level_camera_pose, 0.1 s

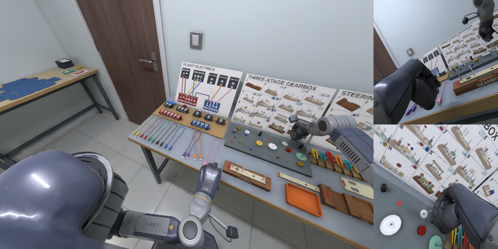R 543 502 413, 2 100 3, 45 -4 89, 0, tips 17 38 107, 19 52 108, 7 44 67, -10 41 60, -21 40 54. L 129 504 234, 39 65 66, -19 75 -63, 0, tips 21 -44 80, 18 -48 125, 6 -43 74, -10 -40 66, -22 -38 60. Base. Camera 573, 0 70 71, 100 0 0
R636625353502600503545496589000t500500500i500500500m500500500r500500500l500500500 L532626308539565566481575437000t500500500i500500500m500500500r500500500l500500500 B500500500

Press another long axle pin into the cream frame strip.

R635619353502600503545497589000t500503499i500497498l500500501 Lt501499501i499499501m500500501l500500501
